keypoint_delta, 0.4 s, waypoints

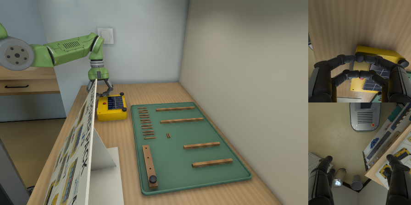R -449 179 55, 0 100 0, 68 0 73, 126, tips 18 -74 147, 18 74 147, -18 74 147, -18 -74 147. L -244 391 732, 6 99 -15, 93 0 36, 15, tips 18 15 130, 18 -16 130, -18 -7 126, -18 7 126. Base. Camera 1237, 2 49 87, 100 -5 0

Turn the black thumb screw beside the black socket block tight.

R500500500500500500500500500r500500500 L500501500485499491511500506t500497498i500506497m500501500r500499500 B500500500
